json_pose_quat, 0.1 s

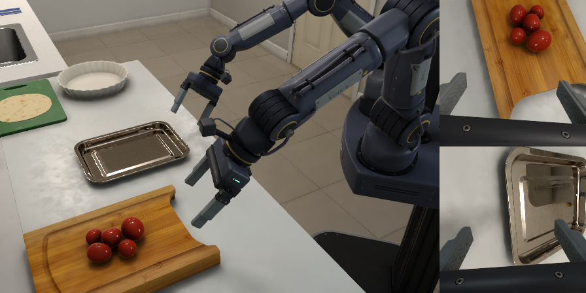R 634 164 73, 32 59 -74, 53 54 65, 100. L 451 623 178, 57 27 -77, 43 -90 0, 110. Camera 232 1207 729, 23 -79 -57, -96 -28 0
{"right": {"position": [0.634, 0.164, 0.073], "rotation": [0.050, 0.323, 0.876, 0.354], "gripper": 0.100}, "left": {"position": [0.451, 0.623, 0.178], "rotation": [0.073, -0.919, -0.208, -0.328], "gripper": 0.110}}

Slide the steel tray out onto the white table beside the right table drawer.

{"right": {"position": [0.617, 0.150, 0.110], "rotation": [0.049, 0.323, 0.877, 0.353], "gripper": 0.110}, "left": {"position": [0.450, 0.624, 0.178]}}
